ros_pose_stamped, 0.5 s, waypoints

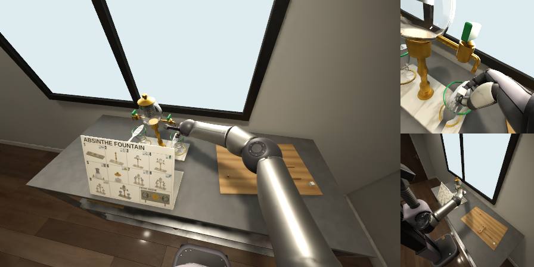R 596 226 161, -3 47 -88, 100 4 -2, 6, tips 14 26 105, 13 52 105, 5 37 54, -8 36 48. Base. Head 11 46. Camera 130 14 681, 68 13 -72, 18 -98 0
pose: {position: {x: 0.5962, y: 0.2258, z: 0.1610}, orientation: {x: -0.674, y: -0.698, z: -0.164, w: 0.181}}
gripper: {position: 0.0057}
thumb: {thumb_x: 0.0138, thumb_y: 0.0262, thumb_z: 0.1045}
index: {index_x: 0.0131, index_y: 0.0521, index_z: 0.1050}
middle: {middle_x: 0.0055, middle_y: 0.0369, middle_z: 0.0544}
ring: {ring_x: -0.0083, ring_y: 0.0356, ring_z: 0.0482}
base: {forward: 0.0000, left: 0.0000, turn_left: 0.000}
head: {pan: 0.184, tilt: 0.799}

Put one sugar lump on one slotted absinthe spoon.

pose: {position: {x: 0.5958, y: 0.2261, z: 0.1599}, orientation: {x: -0.674, y: -0.698, z: -0.163, w: 0.181}}
gripper: {position: 0.0223}
thumb: {thumb_x: 0.0122, thumb_y: 0.0144, thumb_z: 0.1044}
index: {index_x: 0.0124, index_y: 0.0649, index_z: 0.1056}
middle: {middle_x: 0.0054, middle_y: 0.0369, middle_z: 0.0597}
ring: {ring_x: -0.0083, ring_y: 0.0344, ring_z: 0.0535}
